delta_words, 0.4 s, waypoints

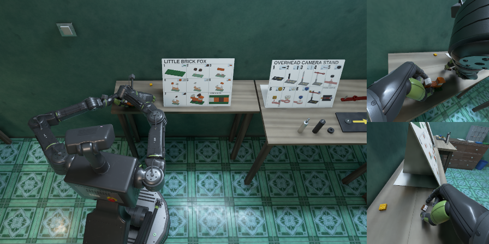R -208 1313 1034, 13 87 48, 97 0 -26, 15, tips 16 26 125, 15 68 125, 7 44 74, -10 40 66, -22 39 60. L -348 1308 990, 76 64 -8, -13 4 -99, 3, tips 16 -34 124, 16 -60 125, 6 -45 63, -10 -43 56, -22 -42 50. Base. Camera 2108, 0 84 55, 100 0 0

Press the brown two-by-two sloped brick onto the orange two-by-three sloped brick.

R down 2 tipaway 0 close 8t500507500i500496501m500500500r500500500l500500500 L right 0 close 3t501487496i501512496m500500500r500500500l500500500 B500500500
